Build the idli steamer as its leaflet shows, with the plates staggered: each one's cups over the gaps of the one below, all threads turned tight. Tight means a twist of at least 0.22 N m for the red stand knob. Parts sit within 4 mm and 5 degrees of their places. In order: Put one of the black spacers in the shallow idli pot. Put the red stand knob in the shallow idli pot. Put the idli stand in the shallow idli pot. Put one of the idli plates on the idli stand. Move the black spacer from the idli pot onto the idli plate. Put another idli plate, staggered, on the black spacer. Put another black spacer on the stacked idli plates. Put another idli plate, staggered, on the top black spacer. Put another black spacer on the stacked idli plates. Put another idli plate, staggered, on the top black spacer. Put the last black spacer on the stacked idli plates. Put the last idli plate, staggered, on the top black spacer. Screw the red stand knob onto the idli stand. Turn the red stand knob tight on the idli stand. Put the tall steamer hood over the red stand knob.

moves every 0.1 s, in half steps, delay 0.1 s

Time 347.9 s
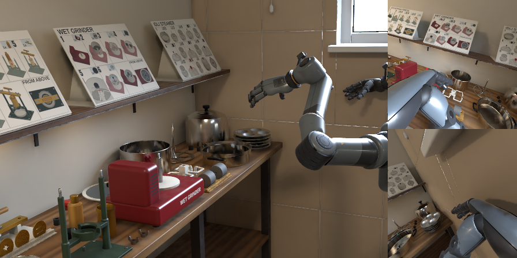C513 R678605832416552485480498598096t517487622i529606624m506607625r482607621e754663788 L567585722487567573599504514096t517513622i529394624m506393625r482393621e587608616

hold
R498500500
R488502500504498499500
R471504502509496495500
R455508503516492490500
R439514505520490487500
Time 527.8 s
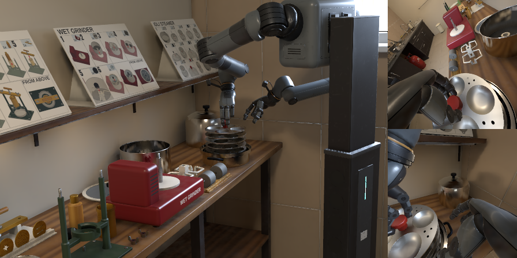C513 R562629832449582476467507594041t518503623i527587625m506535576r487540567e684576819 L532626817502599514507486599029t517477623i526431625m506432624r486457556e516543756

hold
Lt500493499i500503500m500502500
Lt500501500i500501500m500501500
Li500499500m500499500
Lt500501500i500498500m500498500
Lt500501500i500497500m500497500
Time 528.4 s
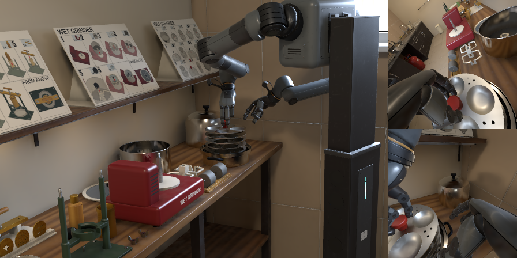C513 R562629832449582476467507594041t518503623i527587625m506535576r487540567e684576819 L532626817502599514507486599031t517479624i526430625m506432624r486457556e516543756

Lt500502500i500497500m500497500
Lt500507500i501493500m500493500r500501504
Lt500506500r500503506
Lt500504500r500503507
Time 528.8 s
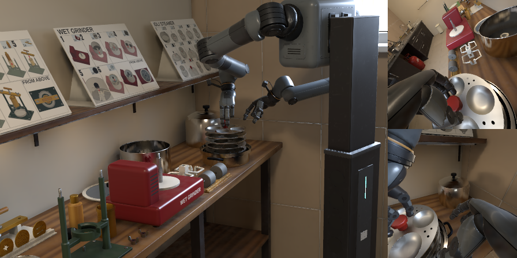C513 R562629832449582476467507594041t518503623i527587625m506535576r487540567e684576819 L532626817502599514507486599041t517482624i526425625m506426624r487458558e516543756

Lr500501506
Lm500499501r500500505
hold
L500500500500478500500m500499500
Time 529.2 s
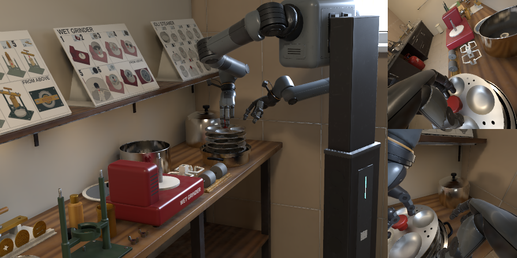C513 R562629832449582476467507594041t518503623i527587625m506535576r487540567e684576819 L532626817502599514507486599046t517485624i526422625m506422625r487460565e516543756

L500498502500438500500e499506494
L502498502500410500500
L500500500502402500500
L500502498502400498500
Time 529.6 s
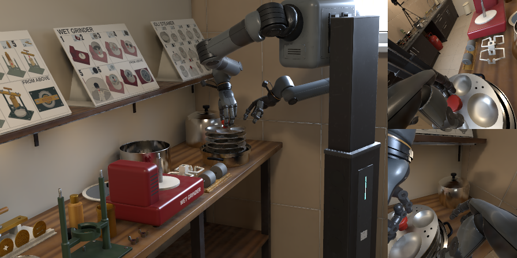C513 R562629832449582476467507594041t518503623i527587625m506535576r487540567e684576819 L532626817494599513459486590047t517485624i526422625m506422624r487460566e516544755

L500500500502400498500e480510458
L502500500500402498500
L502500502502402498500
L502500502502402498500
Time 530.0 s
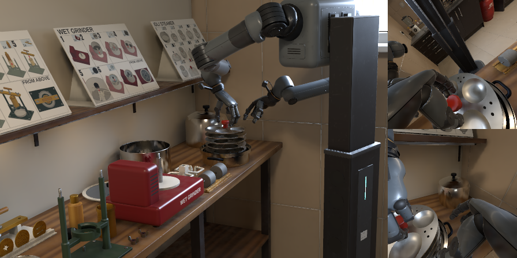C513 R562629832449582476467507594041t518503623i527587625m506535576r487540567e684576819 L532626817487599506408486537047t517485624i526422625m506422624r487460566e512547746

L500498502502402500500e478508432
L498500502502402500500
L500500502502404498500
L500498502502408498500
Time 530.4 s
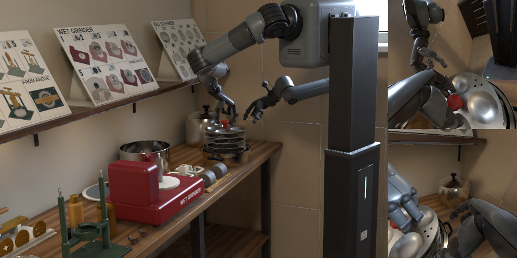C513 R562629832449582476467507594041t518503623i527587625m506535576r487540567e684576819 L532626817486599495408485465047t517485624i526422625m506422624r487460566e508550732

L500498502502412500500
L502500500504416501500
L502500500504418501500
L500500500502416500500
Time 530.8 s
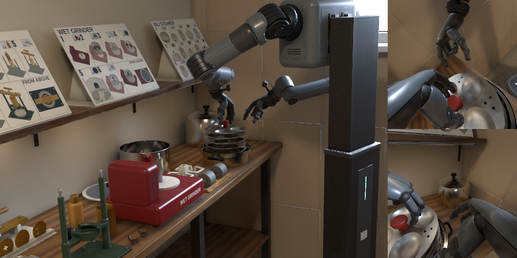C513 R562629832449582476467507594041t518503623i527587625m506535576r487540567e684576819 L532626818492599488449486415047t517485624i526422625m506422624r487460566e508554720

L500500502502412500500
L500500502502408502500
L500500500502404502500
L498500500502402502500
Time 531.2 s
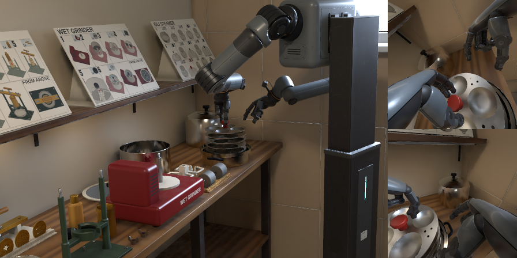C513 R562629832449583476467507594041t518503623i527587625m506535576r487540567e684576819 L532626818502599486514486402047t517485624i526422625m506422624r487460566e515564713

L498500500500402502500e560552519
L498500500500400502500
L500500500500400502500
L500498498499424504500
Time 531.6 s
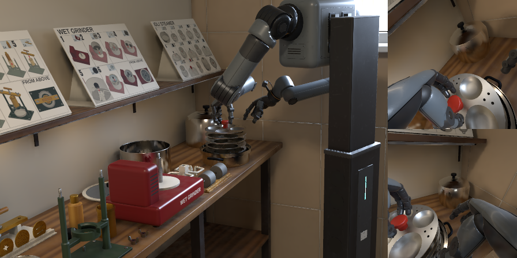C513 R562629832449582476467507594041t518503623i527587625m506535576r487540567e684576819 L532626818512599491578485439047t517485624i526422625m506422624r487460566e529576716

L502498498499464504500
hold
hold
hold
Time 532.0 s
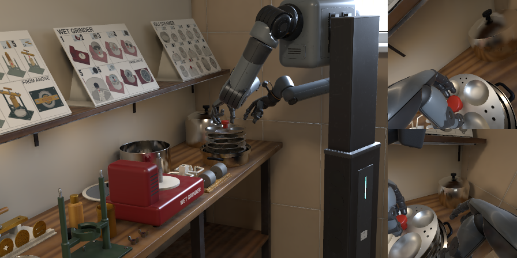C513 R562629832449582476467507594041t518503623i527587625m506535576r487540567e684576819 L532626818512599494591486460047t517485624i526422625m506422624r487460566e536581720

Lt500495500i499505500m500505500
hold
Lt500495500i499506500
Lt500496500i499506500m500505500
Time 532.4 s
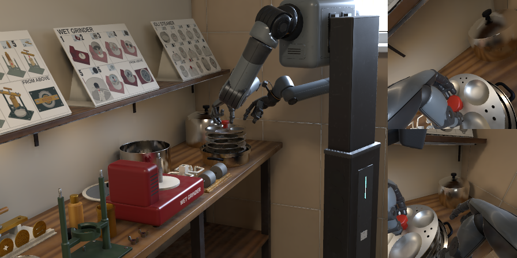C513 R562629832449582476467507594041t518503623i527587625m506535576r487540567e684576819 L532626818512599494591486460039t517481624i526426625m506426624r487460566e536581721

Lt500496500i499506500m500505500
Lt500496500i499506500
Lt500496500i500501500m500505500
L500500500t500501500m500505500
Lt500498499i500504499m500501500
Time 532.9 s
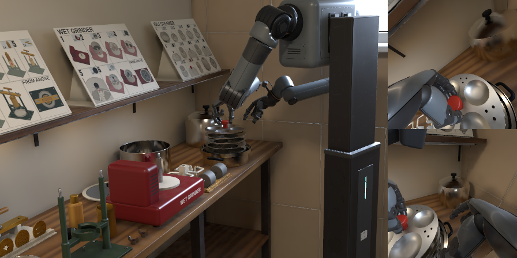C513 R562629832449582476467507594041t518503623i527587625m506535576r487540567e684576819 L532626818512599494591487460031t517478624i526430625m506432625r487460566e536580721

Lt500493499i499507499m500501499
Lt501488498i499508498m500503498r500500497
hold
L502500500500522500500r500500497e479490489
L502500500498562500500r500500497
L502500500498590500500i499508498m500504499r500500497
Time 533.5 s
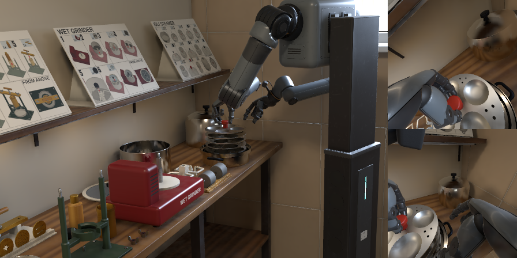C513 R562629832449582476467507594041t518503623i527587625m506535576r487540567e684576819 L532626818511599493588487454029t517477624i525431625m506432624r487460563e534580720

L504502501500600498500t501489498
L504500501500600498500t501488497i499509498m500505499r500500497e435444474
L504500499500600500500t501486497i499510498
L504502499500598500500r500499497
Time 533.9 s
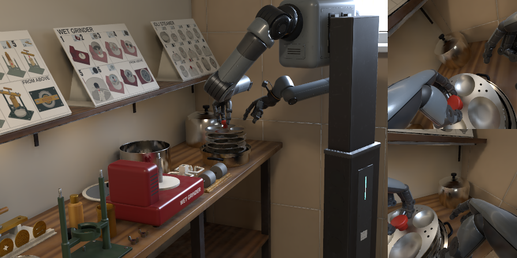C513 R562629832449582476467507594041t518503623i527587625m506535576r487540567e684576819 L532626818504599486536486408028t517477624i525431625m506432624r487460560e521570713

L504502499498596498500
L502500498498592498500
L502500498498586500500r500499499
L501502496498584500500
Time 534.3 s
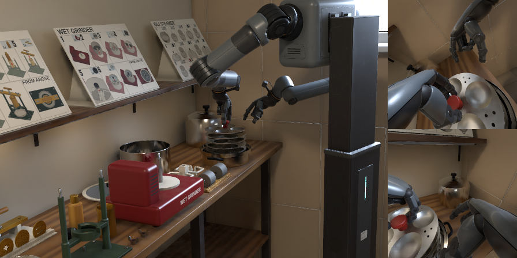C513 R562629832449582476467507594041t518503623i527587625m506535576r487540567e684576819 L533626818494599487466486407028t517477624i525432625m506432624r487459557e510557716

L501502496498584500500
L501502496498586500500
L501502496498590500500
L499502496498596500500
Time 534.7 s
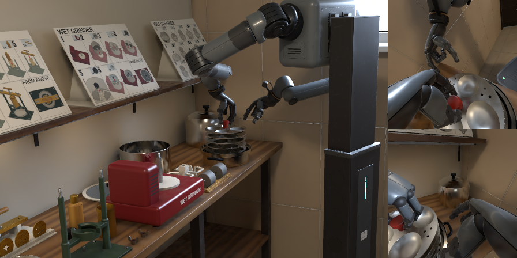C513 R562629832449582476467507594041t518503623i527587625m506535576r487540567e684576819 L533626817487599494417485446028t517477624i525432625m506432624r487458557e506549726

L499502496498598502500
L499502496498600502500
L499502496498600502500
L496502497498600502500
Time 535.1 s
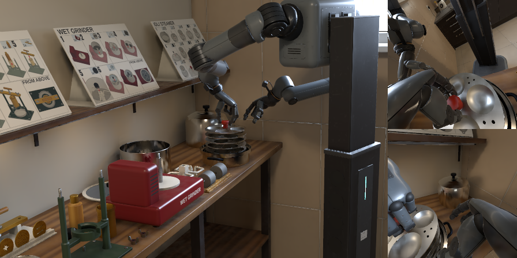C513 R562629832449582476467507594041t518503623i527587625m506535576r487540567e684576819 L533626817486599504402485516028t517477624i525432625m506432624r487458557e509547740

L496502497498600502500
L496502497500598502500
L496500499500598502500
L496500501500600502500e513482534
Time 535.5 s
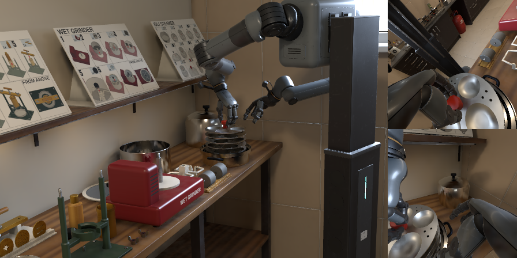C513 R562629832449582476467507594041t518503623i527587625m506535576r487540567e684576819 L533626817492599512440486579028t517477624i525432625m506433624r487458557e514545751

L496500501500600502500
L498500502500576502500
L500500502500536502500
hold
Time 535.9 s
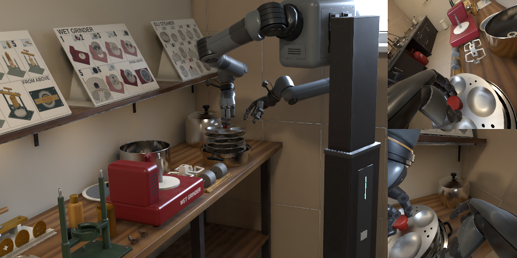C513 R562629832449582476467507594041t518503623i527587625m506535576r487540567e684576819 L532626817501599514504486599028t517477624i525432625m506433624r487458557e516542757

hold
Lt501489498i499507499m500504499r500499500
Lt501496500i500502500m500501500
Lt500501500i500499500m500499500r500501500
Lt500501500m500499500r500501500
Lt500502500i500498500m500498500
Lt500502500i500498500m500498500
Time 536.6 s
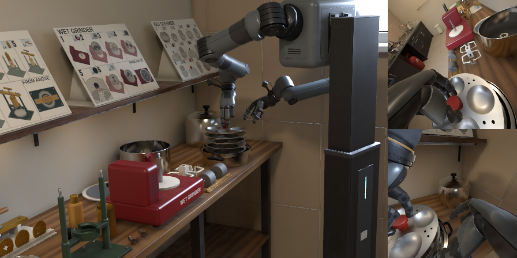C513 R562629832449582476467507594041t518503623i527587625m506535576r487540567e684576819 L532626817501599514507486599032t517479624i526430625m506431625r487458557e516542757

Lt500505500i501493500m500494500r500500502
Lt500506500i501492499m500490500r500501505
Li501494499m500493500r500502506
Lt500502500r500501506
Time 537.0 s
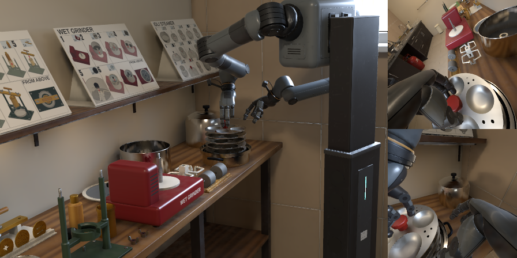C513 R562629832449582476467507594041t518503623i527587625m506535576r487540567e684576819 L532626817501599514507486599044t517483624i526423625m506423625r487459560e516542757

Lr500500505
hold
L500500500500494500500i500501500r500500502
L500500500500458500500r500500501
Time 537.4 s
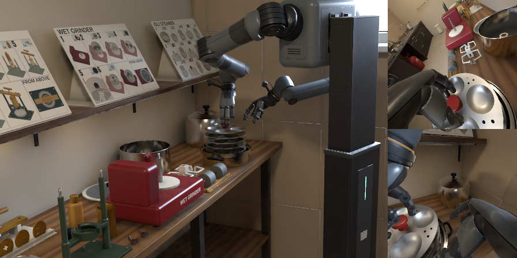C513 R562629832449582476467507594041t518503623i527587625m506535576r487540567e684576819 L532626817501599514507486599046t517485624i526421625m506422625r487460566e516542757

L500500500500420498500
L500500498500404498500e491512478
L500500498502400500500
L500500500502400500500
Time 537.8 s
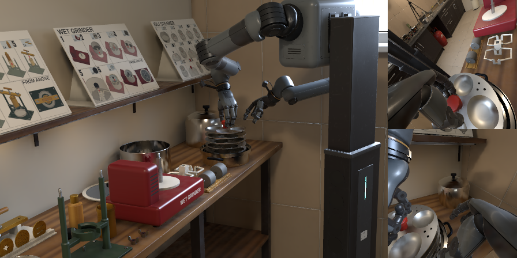C513 R562629832449582476467507594041t518503623i527587625m506535576r487540567e684576819 L532626817493599513451485586046t517485624i526422625m506422625r487460566e515544754

L502500500500400498500e479512454
L502500500500402498500
L500500502502402498500
L500500502502400500500
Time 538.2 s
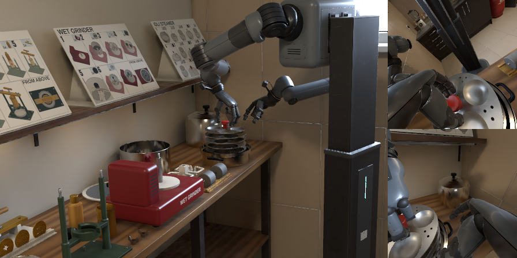C513 R562629832449582476467507594041t518503623i527587625m506535576r487540567e684576819 L532626817486599504405485529046t517485624i526422625m506422625r487460566e511547745

L500500502502400500500e480506432
L500500502502402498500
L500500502504406499500
L500500502504412501500
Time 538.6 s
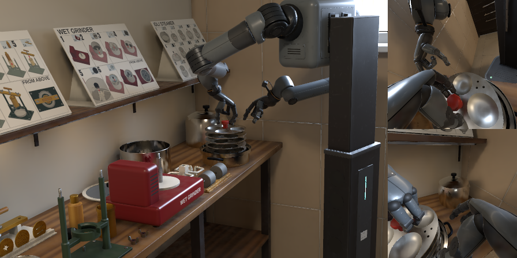C513 R562629832449582476467507594041t518503623i527587625m506535576r487540567e684576819 L532626817487599493412485456046t517485624i526422625m506422625r487460566e507549731

L502500500502416500500
L502500500502418500500
L500500500502418500500
L500500500502416500500
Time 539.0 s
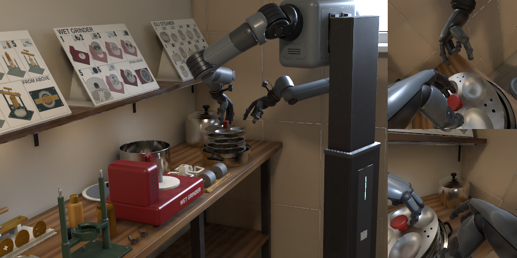C513 R562629832449582476467507594041t518503623i527587625m506535576r487540567e684576819 L532626817493599487456485411046t517485624i526422625m506422625r487460566e507553719

L502500502502412500500
L500500502502406502500
L500498500502402502500
L500498500502400502500
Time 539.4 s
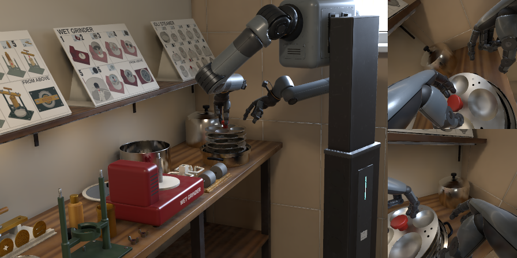C513 R562629832449583476467507594041t518503623i527587625m506535576r487540567e684576819 L532626818503599485523485404046t517485624i526422625m506422625r487460566e515564713

L498500500501400504500e559552523
L498500498499400504500
L500500498500408502500
L502500498500442502500
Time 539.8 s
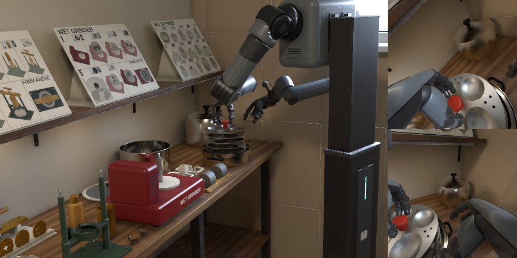C513 R562629832449582476467507594041t518503623i527587625m506535576r487540567e684576819 L532626818512599492583485446046t517485624i526422625m506422625r487460566e529576717

hold
hold
hold
hold
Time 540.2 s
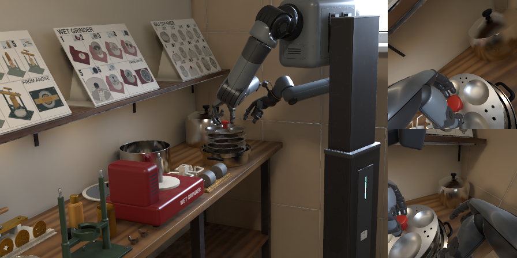C513 R562629832449582476467507594041t518503623i527587625m506535576r487540567e684576819 L532626818512599494591486460046t517485624i526422625m506422625r487460566e534579721

Lt500497500i500503500m500503500
Lt500495500i500505500m500505500
Lt500495500m500505500
Lt500495500i500505500m500505500
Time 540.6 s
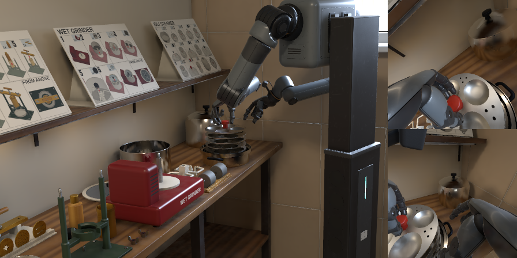C513 R562629832449582476467507594041t518503623i527587625m506535576r487540567e684576819 L532626818512599494591486460040t517482624i526426625m506425625r487460566e534579721

Lt500495500i500505500m500505500
Lt500495500i500505500m500505500
Lt500495500i500505500m500505500
Lt500500499i500499500m500505500
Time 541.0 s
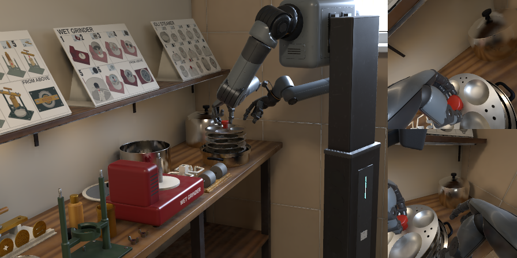C513 R562629832449582476467507594041t518503623i527587625m506535576r487540567e684576819 L532626818512599494591486460031t517478624i526430625m506431625r487460566e534579721

Lt500496499i500502500m500501500
Lt501491498i500504499m500503499r500500499
Lt501486497i499507498m500504497r500500497
Lt501489498i500505499m500504498
L500500500500506500500i500505499r500500497
L500500502500542500500r500500497e469482481
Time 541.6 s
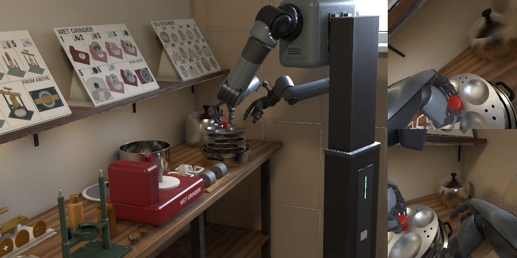C513 R562629832449582476467507594041t518503623i527587625m506535576r487540567e684576819 L532626818512599494591486460029t516476623i526430625m506432624r487460564e534579721

L502500502498580500500t501489498i500506499
L502500502498596498500t501488498i499507499m500505499r500500497
L504500503500600498500t501487497m500506498r500500497e438448470
L504500501500602500500t501486497i499508498
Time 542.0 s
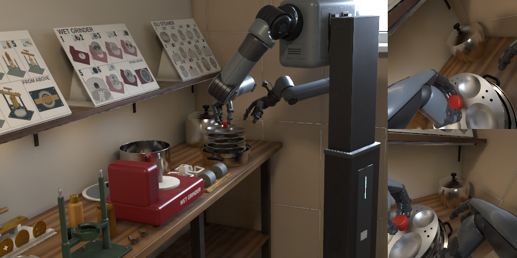C513 R562629832449582476467507594041t518503623i527587625m506535576r487540567e684576819 L532626818508599487561485422028t517476624i526430625m506432624r487460561e525573715

L504500501500600500500r500499498
L504500501500596498500r500499498
L504500499498594498500t502486497
L502500498498588500500
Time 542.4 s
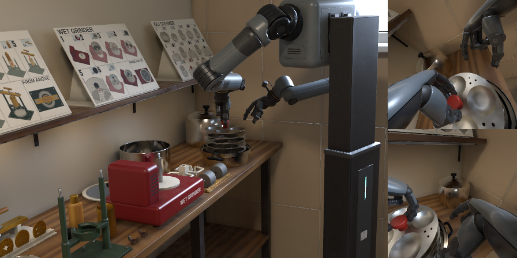C513 R562629832449582476467507594041t518503623i527587625m506535576r487540567e684576819 L532626818497599486491486401028t516476624i526431625m506432624r487459558e512560714

L502500498500584500500r500499499
L502500498498582500500
L502502498498582500500
L501502496498588500500
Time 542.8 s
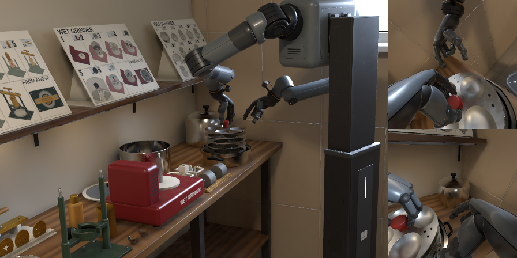C513 R562629832449582476467507594041t518503623i527587625m506535576r487540567e684576819 L533626818489599490433485427028t517476624i526431625m506432624r487458557e506549723

L501502496498594500500
L501502496498596500500
L501502496498598500500
L499502496498600502500
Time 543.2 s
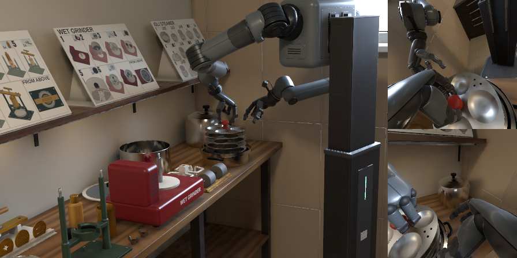C513 R562629832449582476467507594041t518503623i527587625m506535576r487540567e684576819 L533626817485599500402485487028t517476624i526431624m506432624r486458556e507546735

L499500496498600502500
L499500496498600502500
L496502497498600502500
L496500497500600502500e519484545
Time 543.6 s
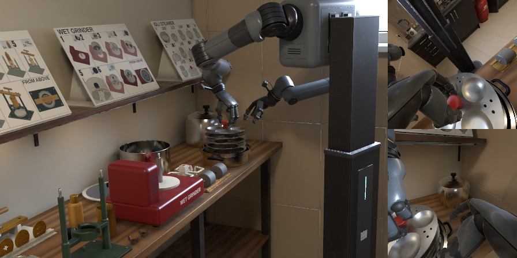C513 R562629832449582476467507594041t518503623i527587625m506535576r487540567e684576819 L533626817489599509420485558028t517476624i526431624m506432624r486458556e512545748

L496500499500600502500
L496500499500600502500
L498500502500592500500
L498500502500558500500
